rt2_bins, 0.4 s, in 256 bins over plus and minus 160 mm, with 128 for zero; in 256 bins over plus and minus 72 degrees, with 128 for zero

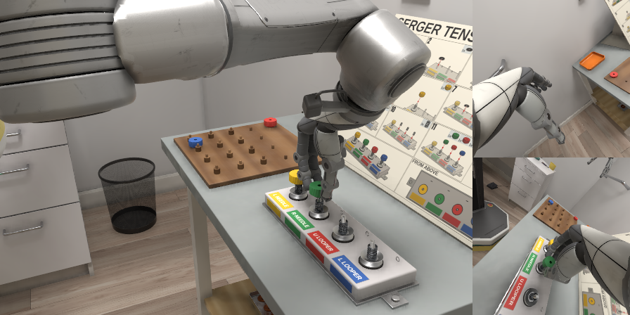R 632 -326 895, 0 -1 -100, -9 100 -1, 21, tips 15 30 134, 26 67 135, 6 68 135, -11 46 60. L 584 338 1087, 0 0 -100, -100 0 0, 104, tips 9 10 133, 25 -112 135, 6 -113 135, -11 -113 131. Base. Camera 381 -900 1222, 20 89 -41, 97 -24 -4

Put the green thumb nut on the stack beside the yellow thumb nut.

0 128 128 124 128 128 128 240 128 128 128 128 128 128 128 128 128 128 128 128 128 128 128 128 128 128 0 128 128 128 128 128 128 128 128 128 128 128 128 128 128 128
